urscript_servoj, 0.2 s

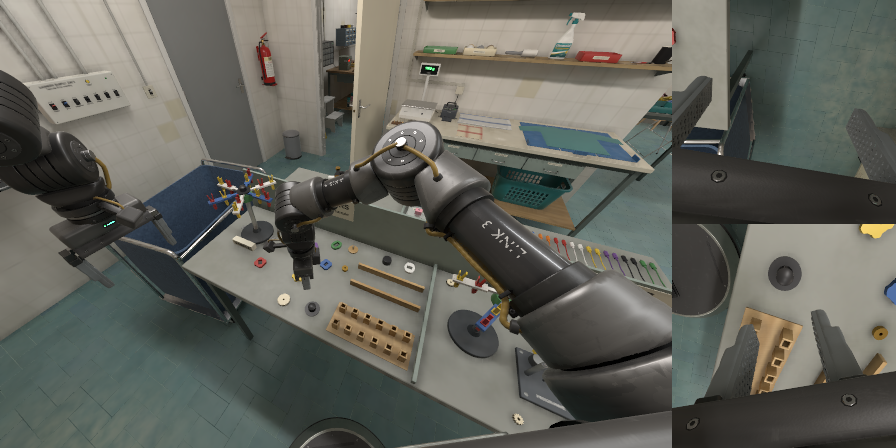R joints 99 -12 -124 78 -57 16 -90, 512 42 1058, 0 0 -100, 100 4 0, 44. L joints 134 47 -126 119 -75 24 -151, 450 353 1270, 0 0 -100, -81 59 0, 110. Torso joints 926. Base. Camera 133 -8 1627, 72 -7 -69, -10 -99 0
servoj([1.7363, -0.2119, -2.1561, 1.3595, -0.9911, 0.2849, -1.5732]) # right
rq_move(153) # right
servoj([2.3464, 0.8259, -2.2027, 2.0766, -1.3104, 0.4251, -2.6309]) # left
rq_move(0) # left
set_torso([0.926])
set_base([0.000, 0.000, 0.0000])

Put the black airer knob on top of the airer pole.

servoj([1.5659, -0.2250, -2.1670, 1.2316, -1.0038, 0.1851, -1.8345]) # right
servoj([2.3462, 0.8286, -2.2039, 2.0769, -1.3104, 0.4242, -2.6330]) # left
set_base([0.000, 0.000, -0.0001])
